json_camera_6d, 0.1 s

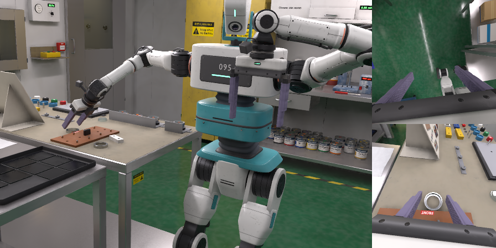R -532 -1 1758, -59 59 54, 56 -19 81, 74. L 193 -17 1044, -5 97 25, -85 -17 50, 128. Base. Camera 512, 5 -97 -25
{"right": {"position": [-0.532, -0.001, 1.758], "rotation": [-0.582, -0.782, 0.222, 0.558, -0.186, 0.809], "gripper": 0.074}, "left": {"position": [0.193, -0.017, 1.044], "rotation": [-0.531, 0.191, -0.826, -0.846, -0.174, 0.504], "gripper": 0.128}, "base": [0.000, 0.000, 0.000]}

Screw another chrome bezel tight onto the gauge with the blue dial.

{"right": {"position": [-0.532, 0.001, 1.759], "rotation": [-0.584, -0.781, 0.222, 0.558, -0.188, 0.808], "gripper": 0.074}, "left": {"position": [0.193, -0.016, 1.044], "rotation": [-0.531, 0.191, -0.826, -0.846, -0.174, 0.504], "gripper": 0.128}, "base": [0.000, 0.000, 0.000]}
